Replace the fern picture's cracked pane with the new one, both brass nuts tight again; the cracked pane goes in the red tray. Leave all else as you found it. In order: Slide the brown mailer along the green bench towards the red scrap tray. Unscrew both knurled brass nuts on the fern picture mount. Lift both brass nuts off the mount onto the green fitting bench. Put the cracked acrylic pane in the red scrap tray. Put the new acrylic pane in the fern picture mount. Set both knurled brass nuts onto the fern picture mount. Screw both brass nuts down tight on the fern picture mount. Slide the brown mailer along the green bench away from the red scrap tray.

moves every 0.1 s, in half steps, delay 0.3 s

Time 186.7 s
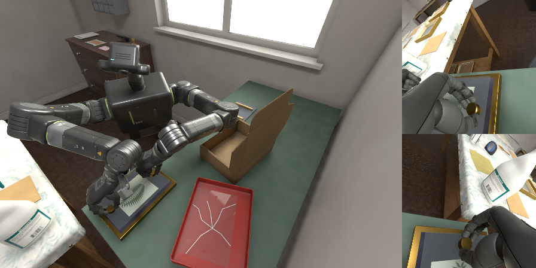C543 R422643320500600500407500462016t514531624i524562625m506563625r490543556l478542551e373581357 L449643354499600500600501497015t516469624i524438626m505439625r490457556l478458551e523615406

R498498502500524500500e520504500 Lt496474489
R501496504500518500500t509528489m499485493
R501496504500512500500e515496505
R499496504500510500500
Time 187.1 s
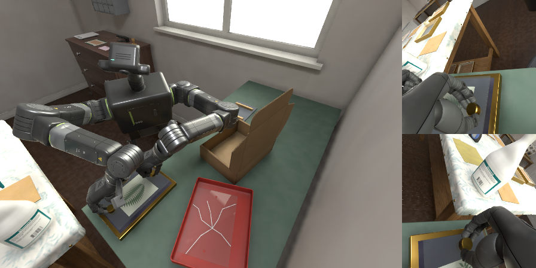C543 R422643320500600500402500479016t512532624i524561625m506563625r490543556l478542551e377582357 L449643354499600500600501497015t516469624i524438626m505439625r490457556l478458551e523615406

R499496504500510500500e513494505
R501496504500512500500e515498503
R500496502500512500500t511528489
R500498502500500500500
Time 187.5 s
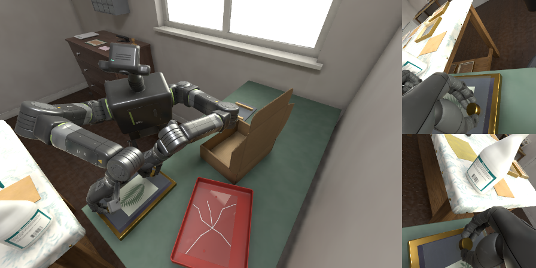C543 R422643320500600500401500489015t511532624i524561625m506563625r490543556l478542551e379581358 L450643354499600500600501497015t515469624i524438625m505439625r490457556l478458551e523615406

hold
hold
hold
hold
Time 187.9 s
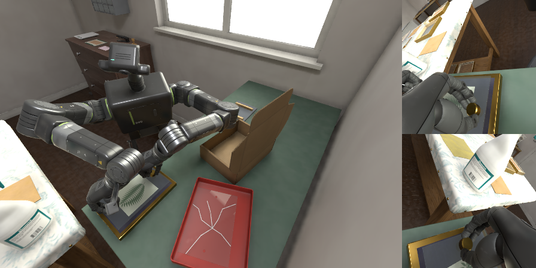C543 R422643320499600500400499492015t512532624i524561625m506564625r490543556l478542551e380581358 L450643354499600500600501497015t515469624i524438625m505439625r490457556l478458551e523615406

Rt510525491i498489496m500486494 Lt497476491i498514495m500510496
Rt505512497i499495499m500493498 Lt498489497i499506498m500504498
Rt500499500i500501500m499500500 Lt500501500i499500500m500499500
Rt500499500m499501500 Li499499500
Rt500499500i500502500m500501500 Lt500501500i500498500m500498500
Rt501498500i500502500m500502500 Lt499501500i500498500m500498500
Rt501496500i500504500m500503500 Lt499503500i500496500m500496500
Rt502490500i500509500m500510499r500498504l501498502 Lt500509500i500492500m500491500r500502504l500502504
Rt502486500i500514500m501514499r500499504l500499503 Lt500507500m501492500l500501503
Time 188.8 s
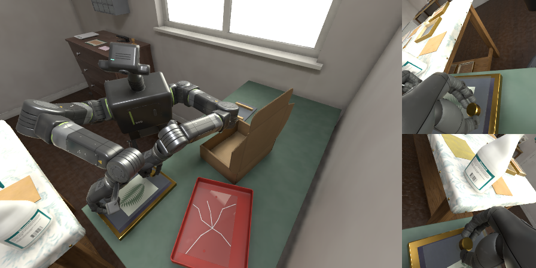C543 R422643320500600500400500492020t512530624i524563625m505566626r490543556l478542551e380581358 L449643354499600500600501496020t515472624i524436626m505437625r490457556l478458551e522615406

Rt502484500i499517500m501516500r500498507l500498506 Lm501494500r500502507l501502506
Rt501488500i499513500 Lr500500504l501500503
R498496502m500505500r500499505l500500503 Lr500500504l500500503
Rr500500502l501500502 Ll500500502
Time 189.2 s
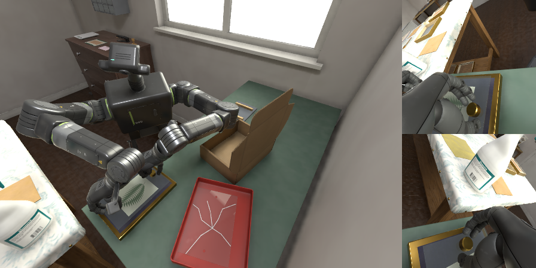C543 R422643320500600500400500492039t514520624i524573625m506575625r490541559l478540553e380581358 L449643354499600500600501496034t515478624i524429626m505429625r490459559l478459553e522615406

Rr500500502 Lr500500502
hold
R498492502500498500500l500500501 L500490502500496500500r500501501l500500501
R498482502500496500500 L501480504500492500500r500501501
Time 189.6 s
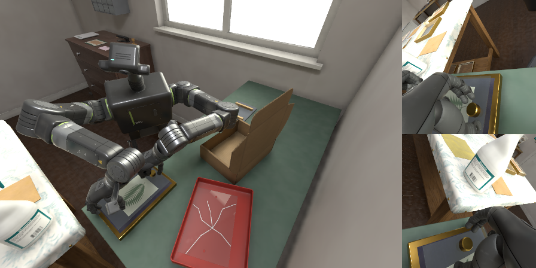C543 R422643320500600500400500492062t515509624i523585625m506586625r490540565l478539558e380581358 L449643354499600500600501496037t515480624i524427626m506427625r490459564l478460558e522615406

R499472504500492500500 L503468503500486500500
R499466504498488498500 L505462505500480498500l501501501
R499466504498474498500 L517462511500462498500
R495466505500458500500 L531466518500440500500
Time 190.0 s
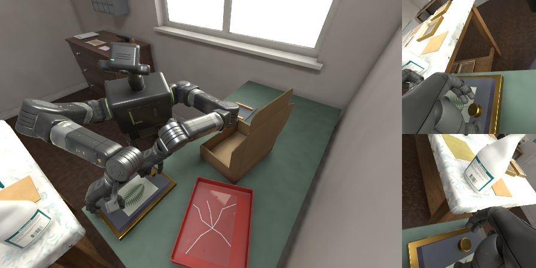C543 R422641320500600500401500490062t515508624i523585625m506586625r490540566l478539559e380580359 L450641354499600500600501500037t515480624i524427626m506427625r490460566l478460559e523614406

R494466508500440500500 L545470525500420500500e563460572
R490468510500426500500e440476518 L551472527500408500500e562446582
R489470513498418500500e428478518 L554472529500404500500e550440585
R488470511500414500500e420486518 L554474529500402500500
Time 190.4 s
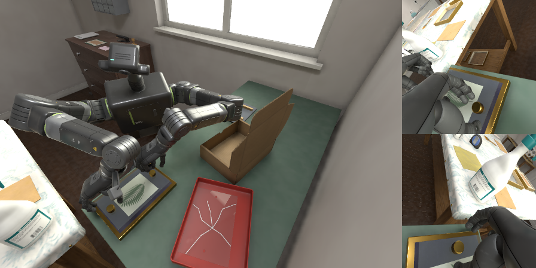C543 R421636320500600500403500475062t515508624i523585625m506586625r490540566l478539559e376577361 L453635355500600500597500523037t515480624i524427626m506427625r490460566l479461560e528609411

R488472511500414500500 L554472529500402500500
R488474511500414500500e408524502 L554474529500400500500
R488472509498416500500e407536498 L553472527500400500500
R488472509500416500500e409546498 L554472529500400500500
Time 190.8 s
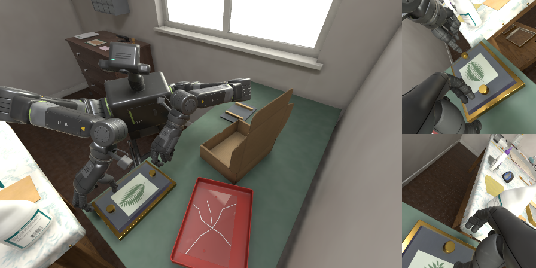C543 R419630322500600500435500424062t515508624i523585625m506586625r490540566l478539559e362572364 L464630362500600500559500581037t515480624i524427626m506427625r490460566l479461560e538598428

R490474508500422500500e421552495 L551474527500408500500
R490478508500434500500e438548496 L545478525500420500500
R493482506500452500500 L535484517502438498500
R495488505500466500500 L523488513502454498500
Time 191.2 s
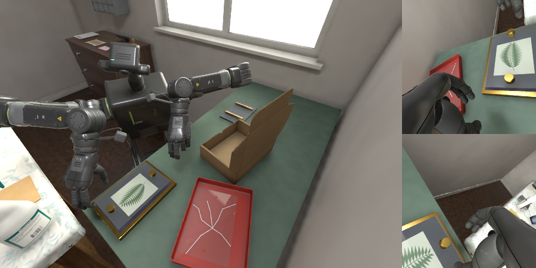C543 R417625323500600500486500401062t515508624i523585625m506586625r490540566l478539559e345578365 L475625367500600500497500600037t515480624i524427626m506427625r490460566l479461560e538587438

R499494504500480500500 L514492509502474500500
hold
hold
hold
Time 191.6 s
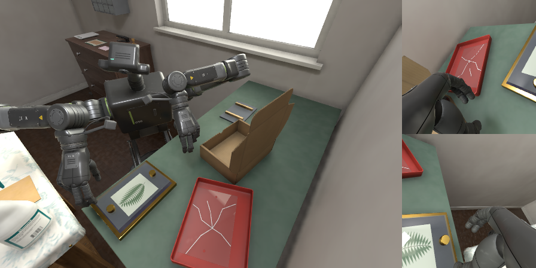C543 R416622324500600500517500401062t515508624i523585625m506586625r490540566l478539559e335585365 L481622370500600499459501591037t515480624i524427626m506427625r490460566l479461560e535580440

hold
B499499502
B493497513
L498498502 B485493530
R497494507 B476488547
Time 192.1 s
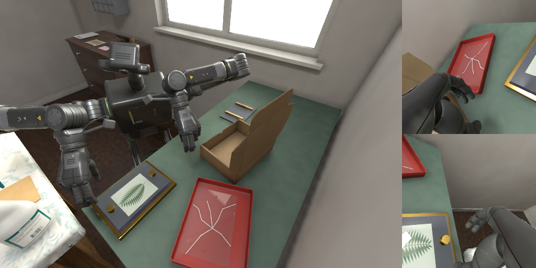C543 R416622324500600500519500402062t515508624i523585625m506586625r490540566l478539559e334585365 L482622370500600500457500590037t515480624i524427626m506427625r490460566l479461560e535580440

B470484558
B466482564
B467483563
B472485554
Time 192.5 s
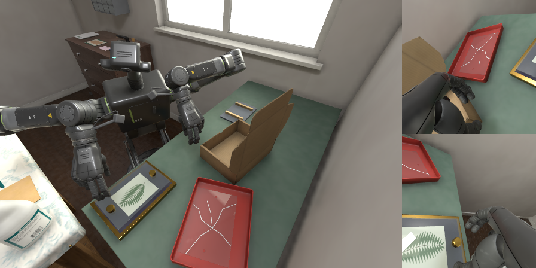C543 R425622331500600500529500404062t515508624i523585625m506586625r490540566l478539559e337585363 L485622383500600500448500585037t515480624i524427626m506427625r490460566l479461560e532580454

B479489541
B489494523
hold
hold
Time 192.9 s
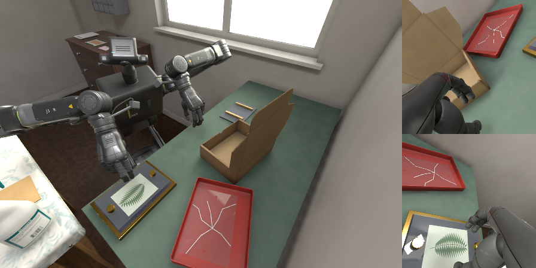C543 R435621343500600500543500410062t515508624i523585625m506586625r490540566l478539559e346585360 L487621404500600500435500576037t515480624i524427626m506427625r490460566l479461560e521580485

hold
hold
hold
hold
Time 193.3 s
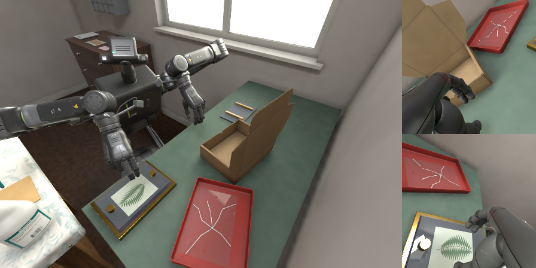C543 R438622345500600500547500412062t515508624i523585625m506586625r490540566l478539559e348585360 L488622408500600500432500574037t515480624i524427626m506427625r490460566l479461560e517580491

hold
hold
L516500498t500499500i500502500
L534500496t501491499i499505499m500504499r500500499l500500499
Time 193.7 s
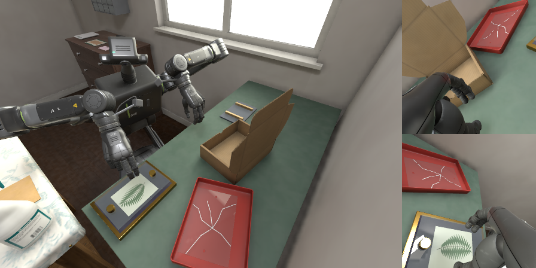C543 R438622345500600500547500412062t515508624i523585625m506586625r490540566l478539559e348585360 L487622408500600500432500574037t515480624i524427626m506427625r490460566l479461560e517580491

L560502493t500498500i500503500m500502500r500500501l500499500
L580504490t501494499i500504499m500503499r500499500l500500499
L599506486500502500500t501486496i499508498m500507498r500499498l500500498
L607510484t500501500i500499500m500501500r499500500l500501500e519532522
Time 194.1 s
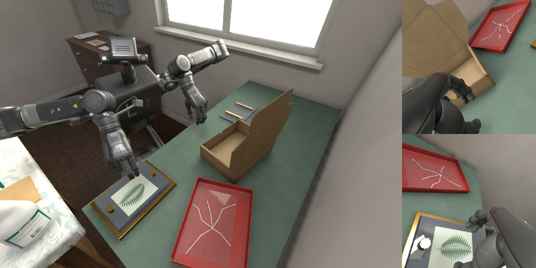C543 R438622345500600500547500412062t515508624i523585625m506586625r490540566l478539559e348585360 L491622407500600500432500574031t515475624i524430625m506429625r490460565l479461559e518581492

L598520488m500498501r500500501l500500501
R498496502 L580530490
L552532494
L532528497
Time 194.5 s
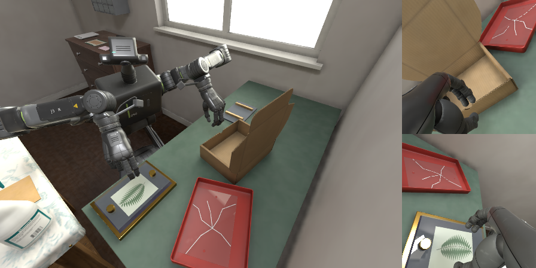C543 R438622345500600500547500412062t515508624i523585625m506586625r490540566l478539559e348585360 L511624405499600501433499574022t516470623i523434625m506432624r490460565l479461559e522587496

L512516499
L504506499
hold
hold
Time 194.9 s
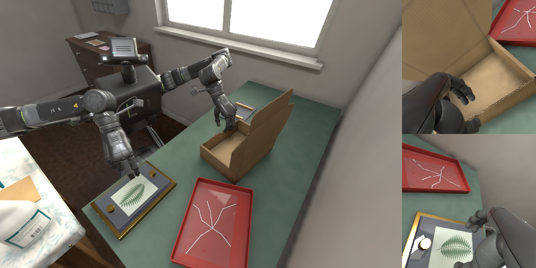C543 R438622345500600500547500412062t515508624i523585625m506586625r490540566l478539559e348585360 L521630403499600500433499574030t515476624i524430625m506430625r490459566l478461560e525592498

hold
L497508503t500496500i500504500m500504500
L497518503
L497526505i500505500m500504500
L499526504t500497500i500505500m500504500
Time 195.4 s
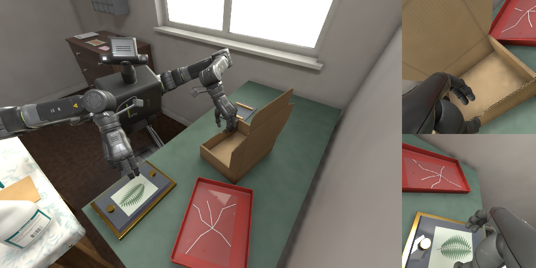C543 R438622345500600500547500412062t515508624i523585625m506586625r490540566l478539559e348585360 L521631403500600500433500574030t515476624i524431625m506430625r490459566l478461560e525593498

R498498502 L497526503t500497500i500505500m500504500
L497526503500502500500i500505500m500504500
L497524503t500497500i500505500m500504500
L498522502t500497500i500505500m500504500
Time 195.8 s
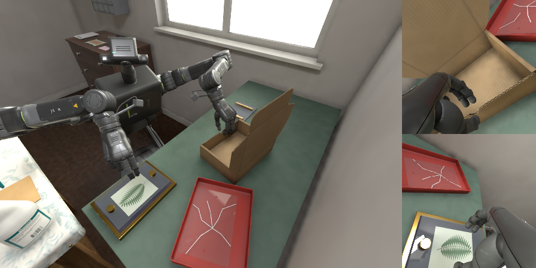C543 R438622345500600500547500412062t515508624i523585625m506586625r490540566l478539559e348585360 L520636403500600500433500574020t515471624i524437625m506435625r490459566l478461560e526595498

L498512502t500497500i500505500m500504500
Lt500497500i500505500m500504500
Lt500497500i500505500m500504500
L497498503t500497501i500504500m500504501
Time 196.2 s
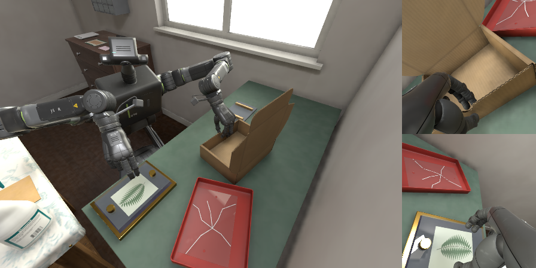C543 R438622346500600500547500412062t515508624i523585625m506586625r490540566l478539559e348586360 L520640404500600500433500575012t515468624i524442625m506440625r490459566l478461560e527597498

L487498507t499497500m500504500
L476498512500498498500t499496500i500501499m500505500e497488503
L463498519500496498500
L454496523500494500500t501490497i498506498m500504498r500500499l500500499
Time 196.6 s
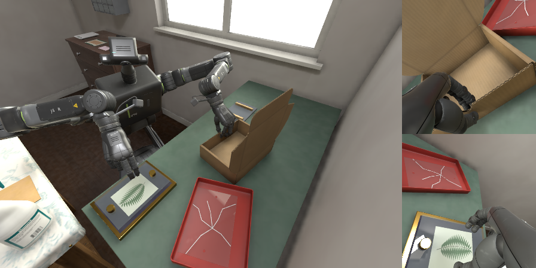C543 R438622345500600500547500412062t515508624i523585625m506586625r490540566l478539559e348585360 L520641404500600500433500575003t516464625i524448626m506445626r490459566l478461560e527598498

L447498528500494500500t502481493i497511496m499507495r500500497l501500497
L441498530500494500500t503475489i496515494m499511493
L439498530500494500500r500500497l501499497
L439496530500494502500t503475489r500500497l501500498
